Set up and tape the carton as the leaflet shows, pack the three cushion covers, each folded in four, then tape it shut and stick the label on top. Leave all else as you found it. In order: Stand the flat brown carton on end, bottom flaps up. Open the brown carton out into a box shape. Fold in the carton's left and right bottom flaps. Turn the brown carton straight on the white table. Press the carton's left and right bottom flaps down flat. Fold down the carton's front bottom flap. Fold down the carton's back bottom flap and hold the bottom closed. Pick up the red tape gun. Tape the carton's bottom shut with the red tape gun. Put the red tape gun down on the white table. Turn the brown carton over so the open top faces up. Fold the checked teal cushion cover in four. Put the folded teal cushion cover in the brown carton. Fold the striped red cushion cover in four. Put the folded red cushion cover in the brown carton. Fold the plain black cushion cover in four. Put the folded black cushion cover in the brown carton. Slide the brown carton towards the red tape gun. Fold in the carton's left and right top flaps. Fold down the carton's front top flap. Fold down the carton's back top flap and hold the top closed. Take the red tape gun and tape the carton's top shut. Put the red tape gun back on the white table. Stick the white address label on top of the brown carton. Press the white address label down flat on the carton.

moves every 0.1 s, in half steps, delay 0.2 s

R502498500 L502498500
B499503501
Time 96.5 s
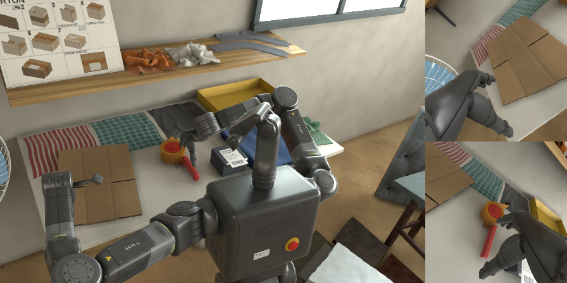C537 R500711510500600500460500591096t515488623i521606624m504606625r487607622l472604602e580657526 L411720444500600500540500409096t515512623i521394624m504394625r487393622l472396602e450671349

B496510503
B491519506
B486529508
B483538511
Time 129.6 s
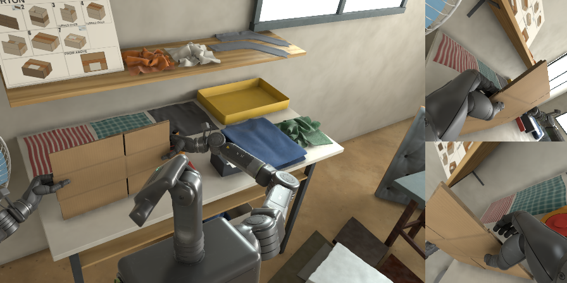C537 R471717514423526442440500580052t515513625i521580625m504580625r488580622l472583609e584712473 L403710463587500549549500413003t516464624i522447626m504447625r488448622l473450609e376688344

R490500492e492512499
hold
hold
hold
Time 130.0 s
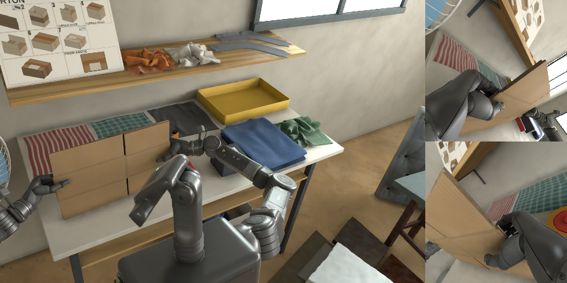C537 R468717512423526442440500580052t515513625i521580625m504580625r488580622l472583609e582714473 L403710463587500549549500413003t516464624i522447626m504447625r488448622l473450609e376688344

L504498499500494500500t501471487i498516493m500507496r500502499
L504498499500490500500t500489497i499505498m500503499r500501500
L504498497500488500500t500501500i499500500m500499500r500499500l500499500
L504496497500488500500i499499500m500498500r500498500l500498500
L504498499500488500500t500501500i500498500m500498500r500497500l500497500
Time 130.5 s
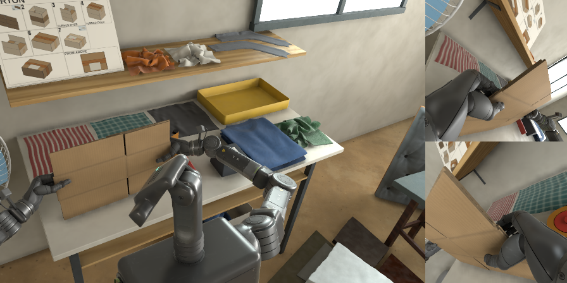C537 R468717512423526442440500580052t515513625i521580625m504580625r488580622l472583609e582714473 L403710463585500552552500415004t516465624i523446626m504447625r488448622l473450609e376690343

L504498499500490500500t500501500i500498500m500498500r500497500l500497500
Lt500504499i500492500m500495500r500493500l500494500
Lt499509499i500488499m500489500r500492499l499485500
L502498498t499513500i499484499m500486500r500488500l499482500
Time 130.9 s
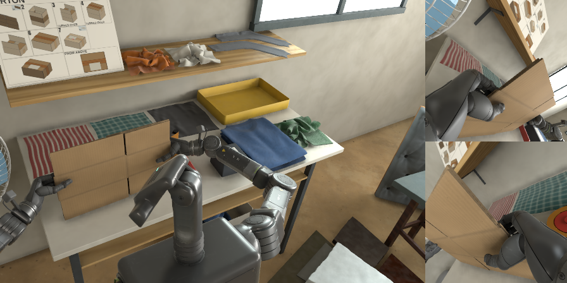C537 R468717512423526442440500580052t515513625i521580625m504580625r488580622l472583609e582714473 L403710463580500560560500420009t516468625i522443627m504444625r488444622l474447609e376694340

Lt499511500i499487499m500486500r500485500l499483500
Ll500489500
Lt500502500r499494500
hold
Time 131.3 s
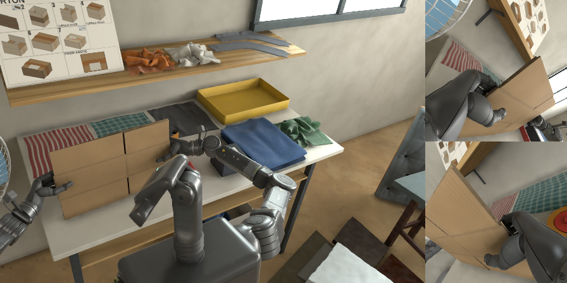C537 R468717512423526442440500580052t515513625i521580625m504580625r488580622l472583609e582714473 L403710463580500560560500420039t515480624i521426625m504428625r488428622l472426609e376694340

hold
Li500501500
L504498499
L514498508
L523498514
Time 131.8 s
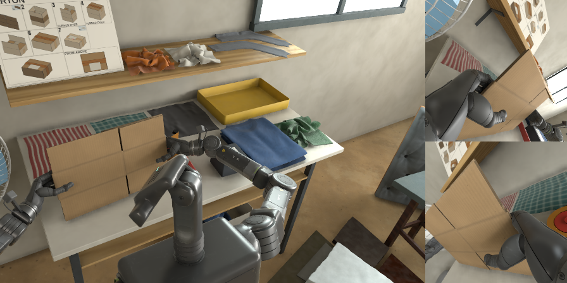C537 R468717512423526442440500580052t515513625i521580625m504580625r488580622l472583609e582714473 L403710463580500560560500420042t515482624i521425625m504425625r487425622l473423609e376694340

L528498519
L528498517
L518498511
hold
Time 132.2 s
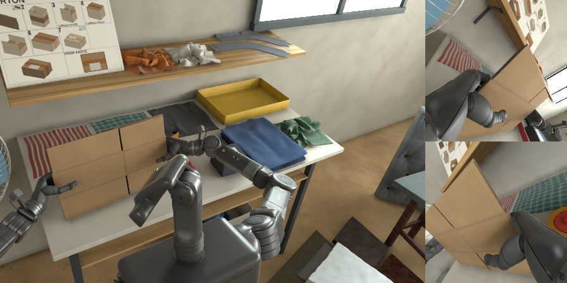C537 R468717512423526442440500580052t515513625i521580625m504580625r488580622l472583609e582714473 L408710467580500560560500420042t515481624i521425625m504425625r487425622l473423609e376698343

hold
hold
hold
hold
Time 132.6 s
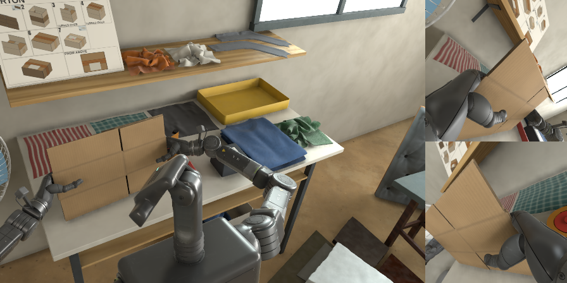C537 R468717512423526442440500580052t515513625i521580625m504580625r488580622l472583609e582714473 L409710468580500560560500420042t515481624i521425625m504425625r487425622l473423609e376698344

L500498498
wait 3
R501498494 L506498497
R500498490 L508498497
R500498488 L509498494
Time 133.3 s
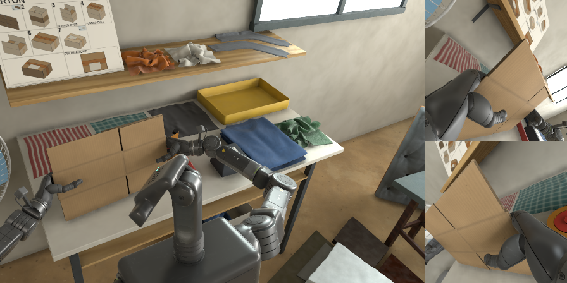C537 R468717512423526442440500580052t515513625i521580625m504580625r488580622l472583609e582714473 L409710468580500560560500420042t515481624i521425625m504425625r487425622l473423609e376698344

R500496488 L509498494
R500498488 L509498496
R500498490 L509496496
hold
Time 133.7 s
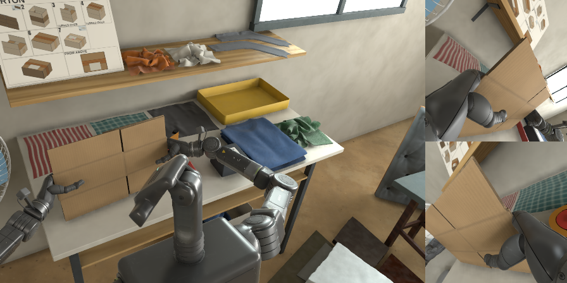C537 R468717510423526442440500580052t515513625i521580625m504580625r488580622l472583609e583714473 L411710467580500560560500420042t515481624i521425625m504425625r487425622l473423609e376700343

hold
R499498496
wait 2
R499498496 L504498499
R497498494 L506498501
R495498495 L507498503
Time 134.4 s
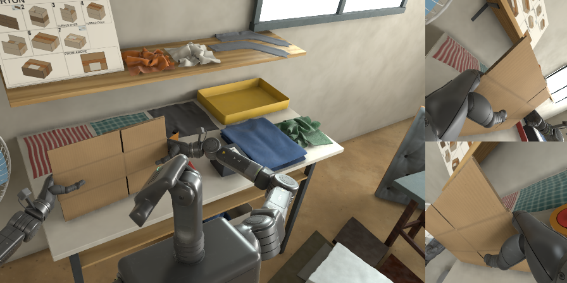C537 R468717509423526442440500580052t515513625i521580625m504580625r488580622l472583609e584714472 L411710467580500560560500420041t515481624i521425625m504425625r487425622l473423609e376701343

R495498493 L509498503
hold
R497498492500498500500 L508498501
hold
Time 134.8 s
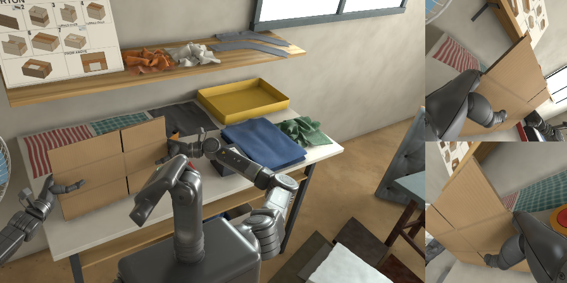C537 R468717509423526442440500580052t515513625i521580625m504580625r488580622l472583609e584714472 L412710467580500560560500420041t515481624i521425625m504425625r487425622l473423609e377701343

hold
Rt500498499i500503500m500502500r500503500l500502500 Lt500503500i500497500m500496500r500496500l500496500
R495498493t500493499i500509500m500508500r500508500l500507499 Lt500509500i500491500m500491500r500491500l500494500
Rt500487500i500516500m500513500r500513500l501509498 Lt500514500i500486500m500486500r500486500l500487499
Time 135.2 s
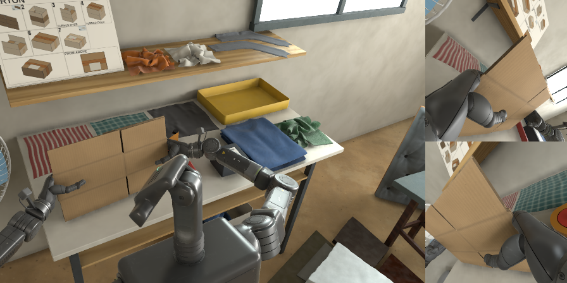C537 R468717509423525442440500580053t515513625i521581625m504581625r488581622l472584609e584714472 L412710467580500560560500420043t515482624i521425625m504424625r487424622l473422609e377701343

Rt500484500i500519499m500516500r500515499l500511497 Lt500517500i500484500m500484500r500484500l500485497
Rt500486500i500512500m500513500r500513499l500509497 Lt500517500i500483500m500483500r500485500l499485495
Rl500506497 Lt500512500i500491500r500489500
Ri500499501l500504498 Li500495500r500494500
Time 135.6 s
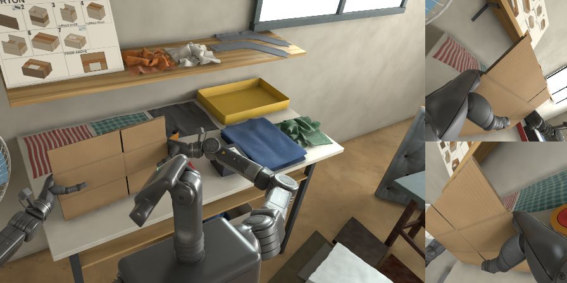C537 R468717509422525442440500580090t515495624i521602625m504598625r487598621l472597606e584714472 L412710467580500560560500420082t515502624i521404626m504405625r487405622l473404606e377701343

Li500498500
Ri500499500
L511498502
R494498491
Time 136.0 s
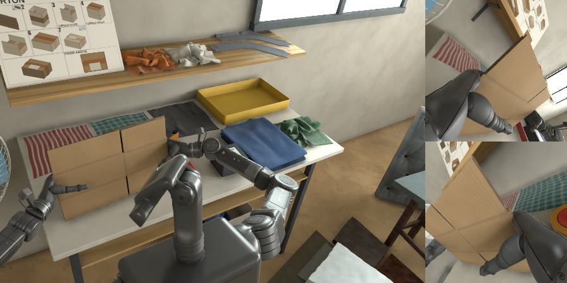C537 R468717509422525442440500580094t515492624i521601626m504601625r487601621l472600605e584714472 L412710467580500560560500420094t515508624i521399625m504399625r487399622l472400604e377701343

Ri500504498
Ri500506497 L511498502
R492500491i500507497 L513498504
Ri500507497
R492498489i501507496
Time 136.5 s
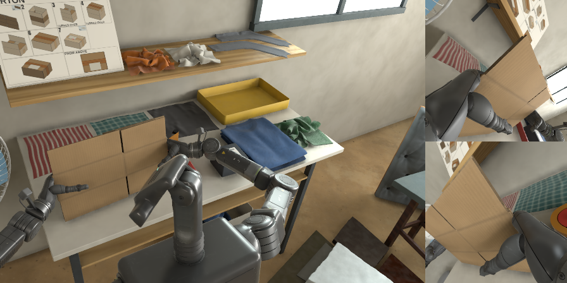C537 R468717509422525442440500580093t515492624i521598626m504601625r487601621l472600605e584714472 L412710467580500560560500420094t515508624i521399625m504399625r487399622l472400604e377702343

Ri501508496
Ri501504497
Ri500498501
Ri499495503
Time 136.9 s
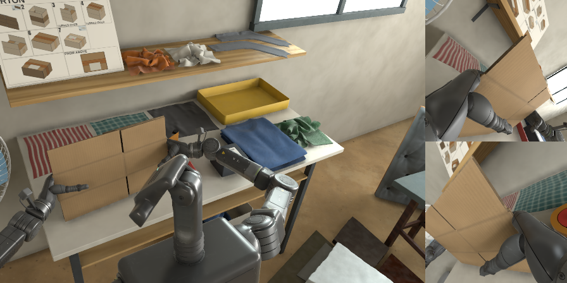C537 R468717509422525442441500580096t515492624i521605624m504601625r487601621l472600605e584714472 L412710467580500561561500420094t515508624i521399625m504399625r487399622l472400604e377702343

hold
hold
hold
L515498503
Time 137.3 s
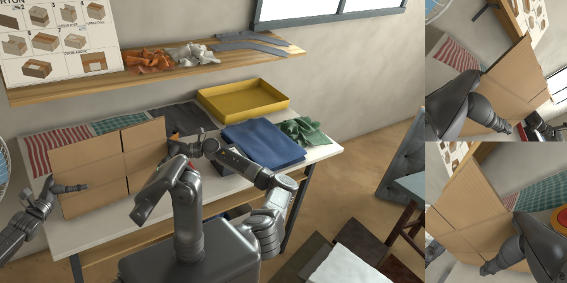C537 R468717509422525442441500580095t515492624i521602625m504601625r487601621l472600605e584714472 L412710467580500561561500420094t515508624i521399625m504399625r487399622l472400604e377702343

R492500487
R490500488 L515498505
R489498486 L517498505
L518498507
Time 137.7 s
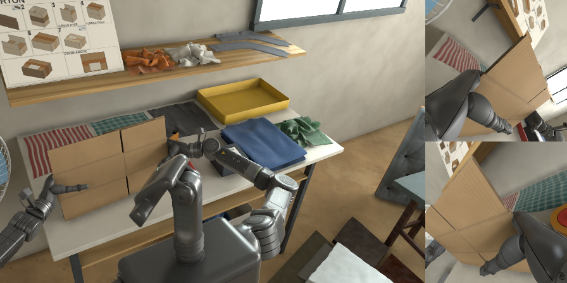C537 R468717509422525443441500581094t515492624i521601626m504601625r487601621l472600605e584714472 L412710467580500561561500420094t515508624i521399625m504399625r487399622l472400604e377702343

R489500484
R487500484
L519496505
hold
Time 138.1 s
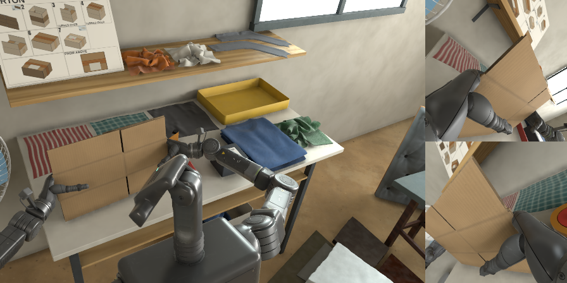C537 R467717509422525443441500581094t515492624i521601626m504601625r487601621l472600605e584714472 L411710468579500561561500421094t515508624i521399625m504399625r487399622l472400604e377703343

L519498505
hold
R491502481 L521500504
L521502502
R492502479 L522502500
R492504477 L524500500
R494504477 L524500498
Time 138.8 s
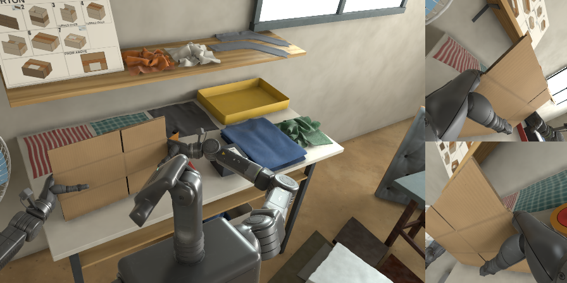C537 R468717509422525443441500581094t515492624i521601626m504601625r487601621l472600605e584714472 L412710467579500561561500421094t515508624i521399625m504399625r487399622l472400604e377703343

R494502477 L524502498
R494504477 L524502500
R494504477 L524502500
R494504477 L524500498
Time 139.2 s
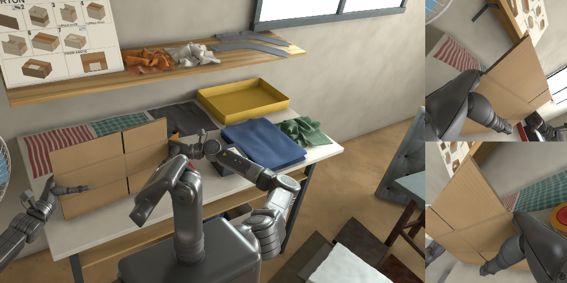C537 R469717507422525443441499581094t515492624i521601626m504601625r487601621l472600605e586714471 L413710466579500561561500421094t515508624i521399625m504399625r487399622l472400604e377705341

R494504477 L524502500
L521502502
hold
R489502484
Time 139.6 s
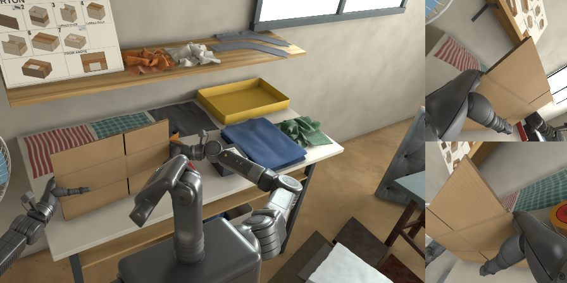C537 R470717506422525443441499581094t515492624i521601626m504601625r487601621l472600605e587714471 L414710464579500561561500421094t515508624i521399625m504399625r487399622l472400604e377706340

hold
L519502505
R489504484 L519504505500502500500
R487506486 L521506504
R487506486500492498500 L525506502500500498500
R486506488500490498500 L526504499
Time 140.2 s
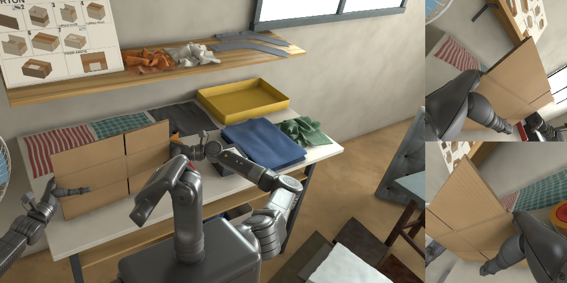C537 R470717506422525443441499581094t515492624i521601626m504601625r487601621l472600605e587714471 L414710464579501561561501421094t515508624i521399625m504399625r487399622l472400604e378708339

R486506488500490500500 L528504499500500498500
R485506486500490500500 L526504499500498498500e529580503
R485506486500490498500 L524506498500498498500e531578503
R485506486500490498500 L522506500499498496500e527560505
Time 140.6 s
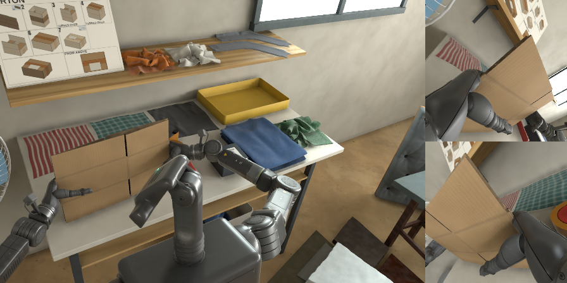C537 R469718506423525441438499579094t515492624i521601626m504601625r487601621l472600605e585715471 L416710463577501564564501423094t515508624i521399625m504399625r487399622l472400604e382720337

R485504486500490498500 L522506500499498496500e525546506
R485504486500490498500 L522506498500498498500e523540504
L518506501502500498500e515528505
Le508516509
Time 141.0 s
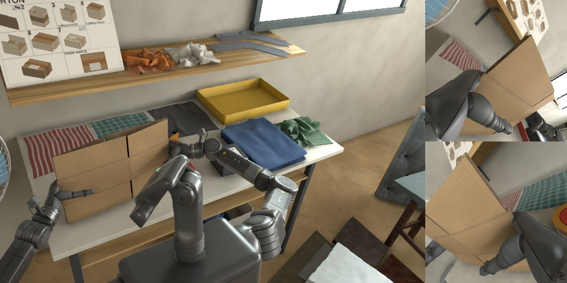C537 R469718507426525438436499577094t515492624i521601626m504601625r487601621l472600605e583715472 L417710462575501566566501425094t515508624i521399625m504399625r487399622l472400604e386728337

L513506506499502496500
hold
hold
Rt500498499i500502499m500503500r500503500l500503498 L513502506501502496500t500502499i500498499m500497500r500497500l500498499
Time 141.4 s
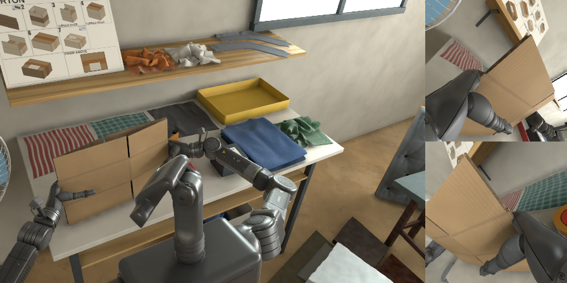C537 R469718507426525437435499576094t515492624i521601626m504601625r487601621l472600605e582716472 L417711461574501568568501426094t515508624i521399625m504399625r487399622l472400604e387731336

R489500484t500496499i500504499m500505500r500505500l500504498 L514500508501498496500t500505499i500495499m500494501r500494500l500496498
R487498484500498498500t500496499 L514498510500498498500m500495500
R487498484 L514498512500498498500
R489500484502498500500m500501500 L514498512500496498500
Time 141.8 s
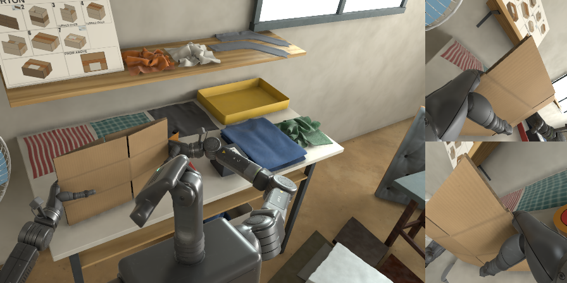C537 R469718507427525437435499576096t515490624i521604625m504604625r487604621l473601604e582715472 L417710462573501569569501427096t515509624i521396625m504396625r487396622l472397603e389734337

R487502486502500498500 L512500512500494498500
R487502486500500498500 L510502512500496498500
R485502486500500498500 L510504510502496498500
R483504487500500498500 L508502511502496498500
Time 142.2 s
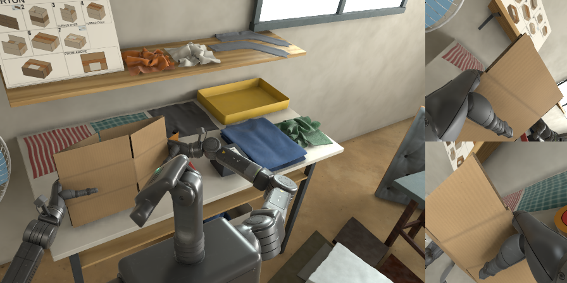C537 R468717507425526439436499577096t515488623i521605624m504606625r487606621l472604602e583715472 L418709463570501572572501430096t515512623i521394624m504394625r487393622l472396602e392739340

R483504485500500500500 L508502511500496498500
R483502487500500500500 L506502511500496498500
R483504487500500500500 L508502509500496498500
R486500488500502500500 L506502509502496498500
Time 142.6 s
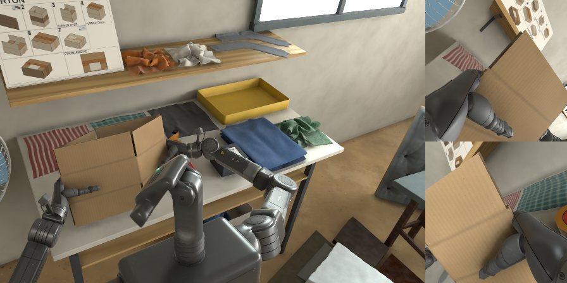C537 R467717507424526440438499578096t515488623i521605624m504606625r487606621l472604602e583715473 L418709466567501574574501433096t515512623i521394624m504394625r487393622l472396602e395743343

R486502488 L506502509502496498500
R486502490500502498500 L508504511500494498500
R484502491500502498500 L508502511500494498500
R484500489500502500500t499504501 L508502511500496498500
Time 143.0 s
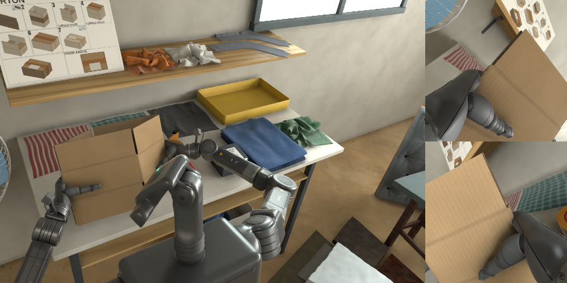C537 R465717506423525442440499580096t515485622i521605624m504606625r487606621l472604602e582714473 L418709467564500577577501436096t515512623i521394624m504394625r487393622l472396602e399747346

R484502489500504500500t499506502 L508502513500496498500
R484502489502504500500t500508503 L510504512500494498500
R484500491502504500500t501510504 L510504512502494498500
R489498494500506500500 L506498509502494500500
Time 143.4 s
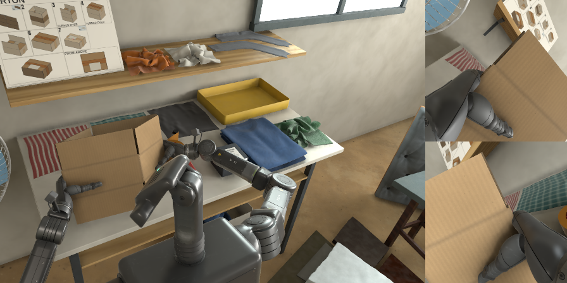C537 R463717506422525443441500581096t513483621i521605624m504606625r487606621l472604602e582714473 L418710469560501580580500440096t515513623i521394624m504394625r487393622l472396602e403750349

R491496494500506500500t502507503 L505496507502494500500t501497501
Ri500501500
R495496493t504508503 L507498503500496498500t502495502
Rt505509504 L504498501t501494502
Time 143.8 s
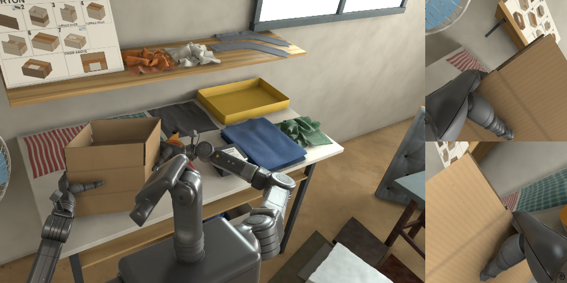C537 R462718506420526445443500582096t512485622i521606624m504606625r487606621l472604602e582713473 L419710471558500582582501442096t514516622i521394624m504394625r487393622l472396602e405752351

Rt505510504i501501500 Lt501493502
Lt501492503
Rt505511504 Lt501492503
Lt501491503
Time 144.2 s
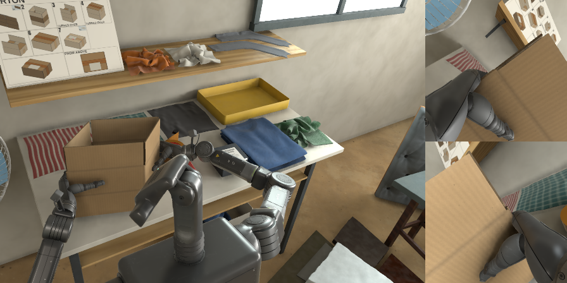C537 R462718506421526445443500582096t513485622i521605624m504606625r487606621l472604602e582713473 L419710471557501582582500443096t515516622i521394624m504394625r487393622l472396602e405752351

hold
Rt505510503 Lt501493502
Lt499500500
Rt505511503 Lt510494502i500498499m500499500
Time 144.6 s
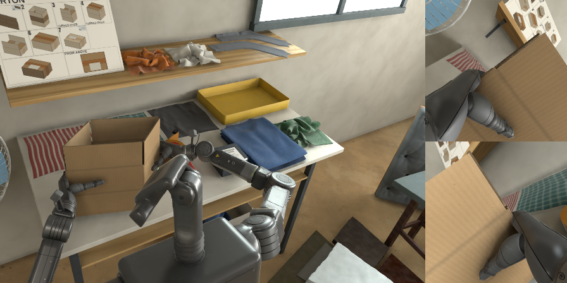C537 R462717506421526445443500582096t514487623i522606624m504606625r487606621l472604602e582713473 L419710471557501582582500443096t516512623i521393624m504393625r487393622l472396602e405752351

Ri499500500 Lt540469500i502488494m500490499r500495498l500499499
Rt505511503i499499500 Lt559438485i504473483m500475493r499485494l497494496
Lt546412465i505469476m501466485r497470483l493488491
Rt501512503 Lt504404454m501473485r496476485l492486487
Rt497513503 Lt483430465i502491491m500485489r497482485l493490490
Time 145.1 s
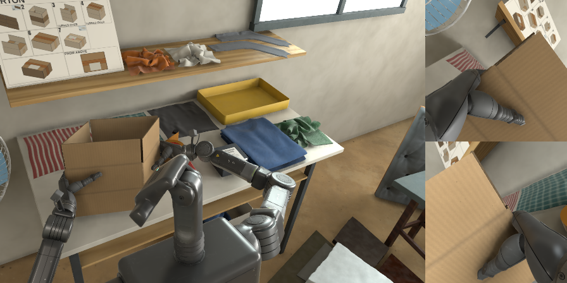C537 R462717506421525445443501582096t520486623i521606624m504606625r487606621l472604602e582713474 L419710471558501582582502442096t570483616i524372612m504373621r486381618l470391599e405752351

Rt494513503 Lt467457480i501496496m500491492r498491491l495494493
Rt493511503i501498501 Lt468479495i500498498m500493493r499496496l496499497
Rt492511503 Lt471488502i500499498r500497497
Rt492511503 Lt474493505i500500499r500498498l499502502
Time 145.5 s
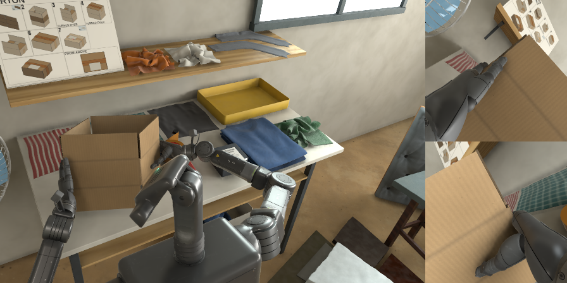C537 R462717506420525445443501582096t522488623i520608623m504606625r487606621l472604602e582713474 L419709471557501582582503443036t574405572i527356597m504351606r483358600l461376585e406752351

Rt495500500i501498501 Lt474494505i500501500l500500499
Rt506505502i501502499m500502500r500501500 Lt474494504l501502502
R493500495t540531499i503512494m500511498r500506499l499502499 Lt476496504i500500501l501502501
Rt559566484i504526483m500530490r498515494l496506496 Lt485499503i500500501l500498496
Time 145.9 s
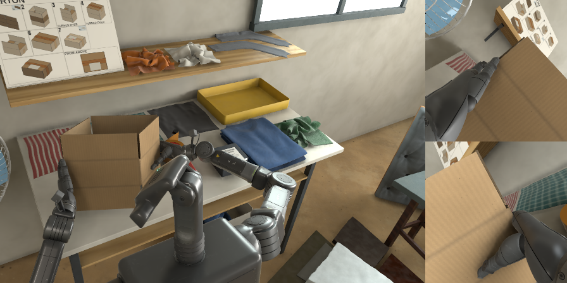C537 R462717505420525445444501583096t518487623i520609623m504606625r487606621l472604602e582713474 L418709471556500583583504445031t560397573i527356596m504346602r482355598l459377585e407753352

Rt547593465i505531476m501539481r497527486l492513490 Ll500497494
Rt503597452i503519484m501527485r496529481l491513488 Lt494501503l500497496
Rt481563464i502509490m500512490r497516488l492514485 Lt497500502
Rt475530483i502505494m500507493r498507493l495507492 Lt505501501
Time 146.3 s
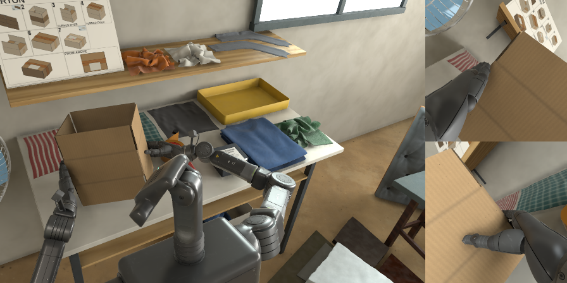C537 R461717505420525445444500583080t579540608i524634608m504637616r486624615l468610599e582713473 L419710472556500583583500444026t538392575i526357597m504346602r482355598l460378586e407753352

Rt483511495i502503495r499505494 Lt508501500
Rt486505501i502503495l499502497 Lt508501499
Rt489503502i501503495 Lt507501498
Rt494501502i501503495l500502497 Lt506501499
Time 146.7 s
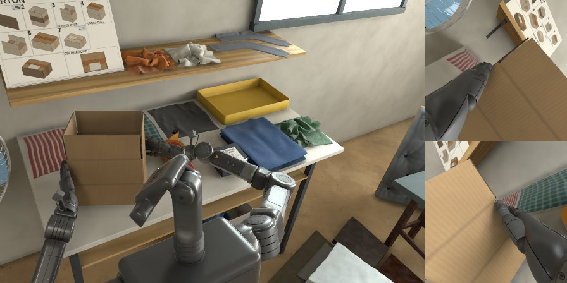C537 R461718505420525446444500583028t557605572i526642599m504652603r482643600l461621588e582713474 L419710472556500583583500444027t544393576i526357597m504346602r482355598l460377585e407753352

Rt494500503i501503495 Lt504501499
Ri501501498 Lt503501499
R500500498500500500500t495499503i500500499 Lt504501499
Rt496500502i499500500 Lt497499501
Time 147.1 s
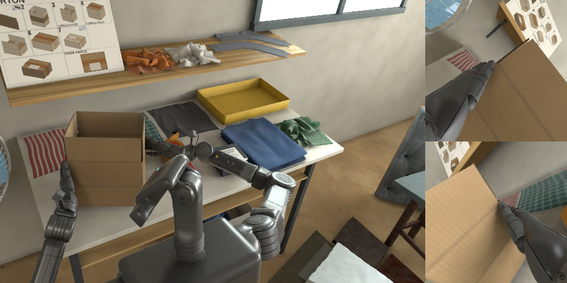C537 R461717505420525446444500583027t551606574i527643598m504653602r482645597l461620589e582713474 L419710472556500583583500444028t552395574i527357597m504346602r482355598l460377585e407753352

Rt499499501i499500499 Lt499500501
R499502494t500499501i500500499 L502498500t500501501
R494502489500504498500t501499501 L508498501500496502500e507506507
R491500483500510498500i501503496 L514498501500492502500t504502501
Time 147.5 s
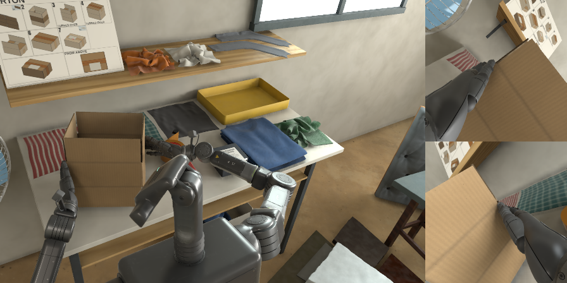C537 R461717505419525447445499583027t551605575i526640601m504653602r482645597l461620589e582713474 L419710472556500583583500444028t552394573i527357597m504346602r482355598l460377585e407753352

R490498479500512498500t499500500e511460506 L516498501500490500500t503502501
R490496477500512500500i500504494e510450508 L514496501500490500500t503502501
R486498476500512500500t498501500e501432514 L513498502500490500500t503502501
R488500480500510498500t500500501 L513500502500490500500t504502500
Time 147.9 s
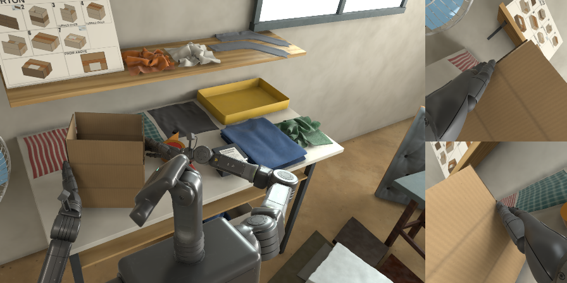C537 R459718503416526453451500587027t554604575i526640601m504653602r482645597l461620588e584706474 L422710472551500586586500449029t554395574i527357597m504346602r482355598l460377585e413757355

R490496477498506500500t499500501i501504495 L511498502500492500500t504502500
R486496470498504502500t500500501i501504495 L510496500500492500500t505502500
R492498477500506500500e461392507 L510498500500492500500t506502500
R501498492502512498500e462400501 L512498500500492502500t499500502
